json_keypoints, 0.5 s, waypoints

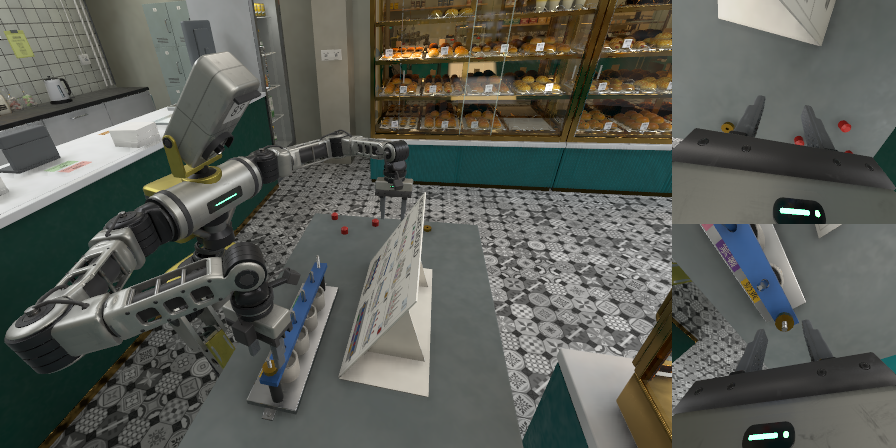R 437 -249 1002, 0 0 -100, 100 3 0, 49. L 435 367 976, 3 -11 -99, -96 -27 0, 52. Base. Camera 783 -521 1529, -46 72 -52, 86 51 -6
{"right": {"points": [436.9, -249.4, 1121.6, 402.2, -250.3, 1001.6, 471.5, -248.3, 1001.6]}, "left": {"points": [431.3, 379.9, 1094.8, 400.2, 357.1, 975.7, 469.3, 376.2, 975.5]}, "base": [0.0, 0.0, 0.000]}

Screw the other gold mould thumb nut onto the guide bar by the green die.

{"right": {"points": [436.6, -249.4, 1121.1, 401.9, -250.2, 1001.0, 471.3, -248.3, 1001.1]}, "left": {"points": [509.0, 515.6, 1016.6, 474.3, 505.8, 896.7, 543.5, 524.5, 896.5]}, "base": [-0.2, 0.0, 0.000]}
